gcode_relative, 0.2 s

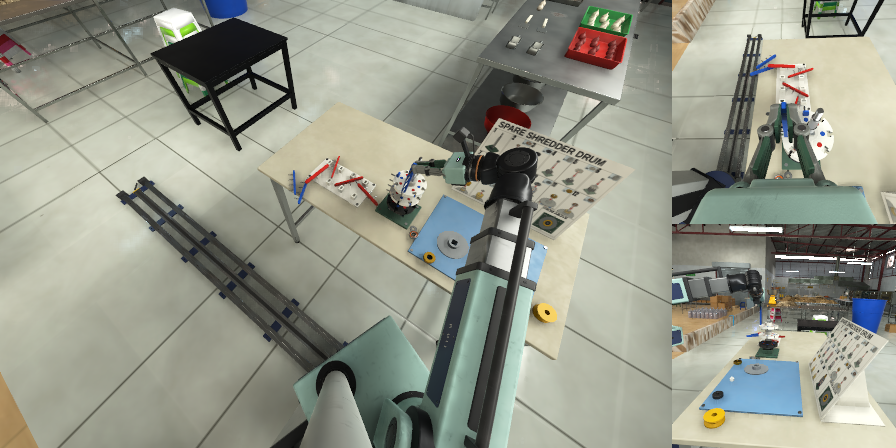R 441 494 293, -33 80 -50, 92 39 0, 7. Base. Camera -10 226 783, 26 42 -87, 85 -53 0

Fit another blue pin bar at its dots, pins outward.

G91 G1 X0.0 Y0.0 Z-13.9 A0.0 B0.0 C0.0 S0.2
